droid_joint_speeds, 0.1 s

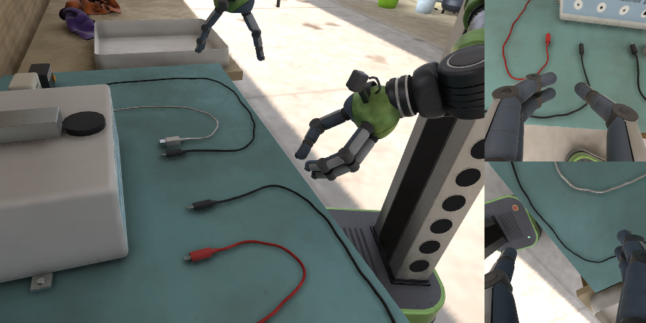R joints -25 32 51 24 -113 38, 530 39 138, 3 2 -100, 98 -17 3, 126, tips 0 -75 146, 12 74 147, -12 74 147. L joints 61 -17 93 62 -82 16, 384 428 105, 73 26 -64, 34 -94 0, 24, tips 0 21 146, 12 -20 147, -12 -20 147. Torso joints 845. Base. Camera 501 875 412, -2 -81 -58, -100 -2 6

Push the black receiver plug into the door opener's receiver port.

[0.00, -0.05, 0.10, 0.01, -0.04, 0.02, 0.00, 0.000, 0.000, 0.000, 0.000, 0.000, 0.000, 0.000, 0.000, 0.000, 0.03, -0.02, 0.03, 0.00, -0.02, -0.01, 0.81, 0.000, 0.000, 0.000, 0.000, 0.000, 0.000, 0.000, 0.000, 0.000, 0.000, 0.228, 0.053, 0.00]
